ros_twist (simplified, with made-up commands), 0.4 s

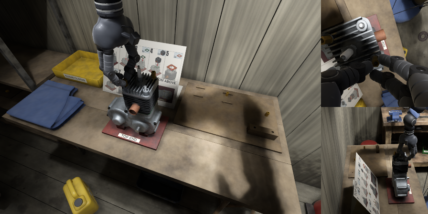R 507 216 304, -1 1 -100, -85 52 1, 0, tips 0 -14 176, 15 15 179, -15 2 175. Base. Camera 134 15 605, 66 15 -74, 21 -98 0

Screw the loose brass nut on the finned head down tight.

twist: {linear: {x: -0.001, y: 0.000, z: 0.000}, angular: {x: 0.00, y: -0.01, z: -0.04}}
gripper: {position: 0.016}
thumb: {thumb_x: 0.000, thumb_y: -0.021, thumb_z: 0.001}
index: {index_x: 0.000, index_y: 0.011, index_z: -0.001}
middle: {middle_x: 0.000, middle_y: 0.032, middle_z: 0.006}
cmd_vel: {linear: {x: 0.000, y: 0.000}, angular: {z: 0.000}}
